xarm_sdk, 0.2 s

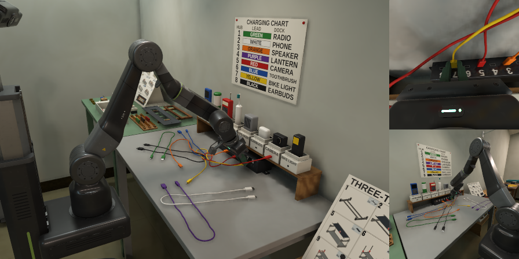R 656 -123 34, 53 0 -85, -1 100 0, 15. Base. Camera -67 -1038 610, 44 82 -36, 88 -47 1
arm.set_servo_cartesian([656.4, -122.6, 33.9, -179.8, 32.0, -179.6])
arm.set_gripper_position(113)
base.move(0.0, 0.0, 0.0)

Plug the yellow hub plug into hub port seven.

arm.set_servo_cartesian([665.4, -123.3, 34.3, -179.8, 33.2, -179.5])
arm.set_gripper_position(1)
base.move(0.1, 0.0, 0.0)
